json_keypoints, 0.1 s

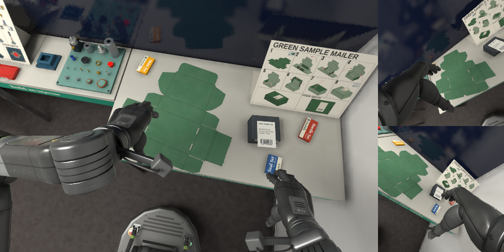R 370 -341 1148, 0 0 -100, 100 0 0, 96, tips 15 -12 123, 21 106 124, 4 106 125, -13 107 122, -28 104 102. L 454 -9 1235, -2 -3 -100, -100 3 1, 96, tips 15 12 123, 21 -106 124, 4 -106 125, -13 -107 122, -28 -104 102. Base. Camera 328 -133 1715, 33 6 -94, 18 -98 0
{"right": {"points": [369.6, -340.5, 1268.1, 311.7, -340.6, 1148.0, 427.7, -340.5, 1148.1], "thumb": [15.0, -12.0, 123.1], "index": [21.1, 105.6, 124.2], "middle": [4.0, 106.3, 125.3], "ring": [-12.5, 106.7, 121.6], "little": [-28.1, 104.4, 102.2]}, "left": {"points": [456.3, -4.9, 1355.0, 396.4, -7.2, 1236.0, 512.3, -10.6, 1234.2], "thumb": [15.1, 12.0, 123.1], "index": [21.1, -105.7, 124.2], "middle": [4.0, -106.2, 125.3], "ring": [-12.5, -106.9, 121.6], "little": [-28.1, -104.4, 102.2]}, "base": [0.0, 0.0, 0.000]}

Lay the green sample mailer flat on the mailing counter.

{"right": {"points": [370.2, -341.8, 1267.6, 312.2, -341.7, 1147.6, 428.2, -341.7, 1147.6], "thumb": [14.9, -12.0, 123.1]}, "left": {"points": [508.3, 4.3, 1337.5, 444.9, -2.4, 1220.5, 560.3, -13.8, 1216.1]}, "base": [0.0, -0.1, 0.000]}
